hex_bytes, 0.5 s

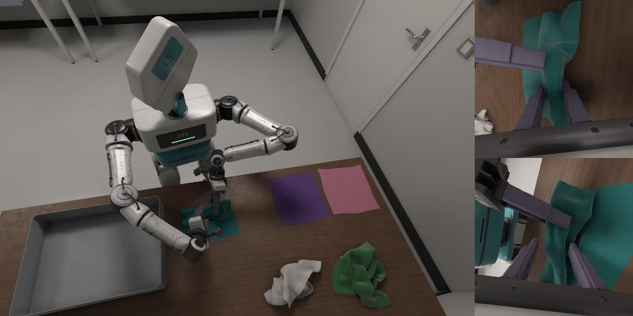R -84 1028 316, 2 71 71, 27 68 -69, 60. L -38 1051 348, -3 82 -58, -30 54 79, 35. Base. Camera 1888, 5 86 51, 100 -6 0

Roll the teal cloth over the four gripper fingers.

7FD7898133FE7FF6D47FF7F885381A40180E70ECD0800800800
